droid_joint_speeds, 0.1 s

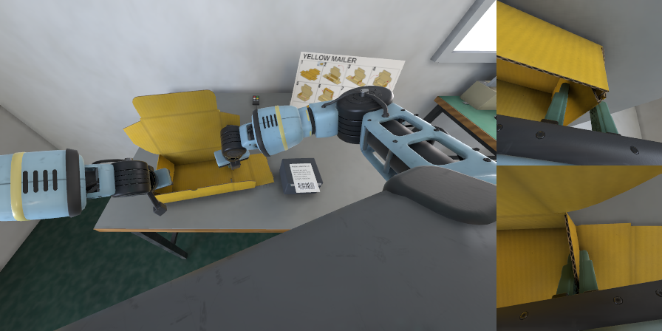R joints 106 25 -107 92 59 -65 77, 574 -113 19, 37 -1 -93, 1 -100 2, 3. L joints 123 28 -126 108 52 -58 -82, 548 146 59, 51 3 -86, -2 100 3, 29. Torso joints 436. Base. Head -21 52. Camera 168 -27 539, 57 -22 -79, -36 -93 0

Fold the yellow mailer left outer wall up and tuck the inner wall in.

[0.00, 0.00, 0.00, 0.00, 0.00, 0.00, 0.00, 1.00, 0.00, -0.02, 0.01, -0.02, 0.06, -0.01, -0.03, 0.83, 0.000, 0.000, 0.000, 0.00, 0.00, 0.00]
